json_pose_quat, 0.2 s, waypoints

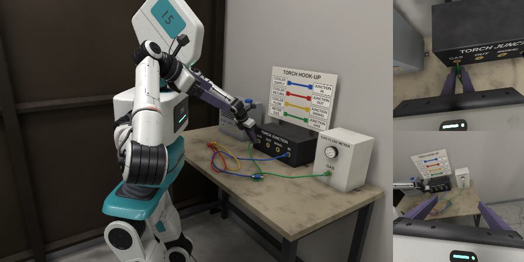R 292 -130 1285, 62 61 -50, 55 -79 -29, 128. L 425 563 892, 41 36 -84, 68 -74 1, 16. Base. Camera 411 -998 1470, -19 93 -33, 98 21 1
{"right": {"position": [0.292, -0.130, 1.285], "rotation": [0.267, -0.844, -0.190, -0.425], "gripper": 0.128}, "left": {"position": [0.425, 0.563, 0.892], "rotation": [0.101, -0.893, -0.348, -0.266], "gripper": 0.016}, "base": [0.000, 0.000, 0.000]}

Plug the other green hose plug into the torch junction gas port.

{"right": {"position": [0.292, -0.131, 1.285]}, "left": {"position": [0.427, 0.565, 0.892], "rotation": [0.100, -0.895, -0.346, -0.265], "gripper": 0.000}}
